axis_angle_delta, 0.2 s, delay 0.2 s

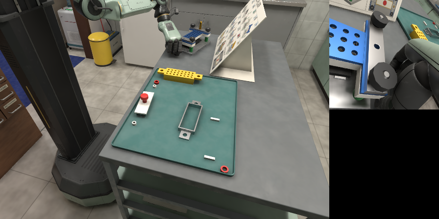R 422 322 876, 1 0 -100, 74 -67 0, 0, tips 22 42 128, 25 68 129, 8 54 78, -13 51 70. Camera 704 -603 1370, -24 69 -68, 94 34 1

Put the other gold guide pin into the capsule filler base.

position: -0.1 0.0 0.2; rotation: -0.14 0.97 0.21 0.2; gripper: 0.1; thumb: 0.0 0.3 -0.2; index: 0.0 -0.2 0.0; middle: 0.0 0.0 0.0; ring: 0.0 0.0 0.0
